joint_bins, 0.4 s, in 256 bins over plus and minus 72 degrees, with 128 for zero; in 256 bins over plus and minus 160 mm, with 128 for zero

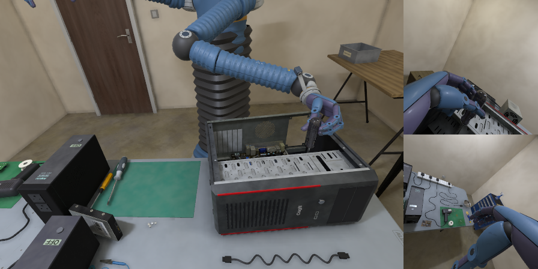R joints 106 19 -83 75 -109 85 -124, 871 12 626, 0 0 -100, 100 0 0, 116, tips 15 -27 139, 23 111 142, 6 111 142, -11 112 137. L joints 76 5 113 109 -164 68 155, 497 883 246, 94 21 -28, 20 -98 -6, 28, tips 14 -19 146, 23 -63 142, 6 -62 141, -10 -36 58. Torso joints 468. Camera 1057 1096 598, -50 -67 -55, -76 64 -9

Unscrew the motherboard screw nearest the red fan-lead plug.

128 128 128 128 128 128 128 255 128 128 128 128 128 128 128 128 128 128 128 128 118 131 122 124 128 141 136 28 128 128 128 128 128 128 128 128 128 128 128 128 128
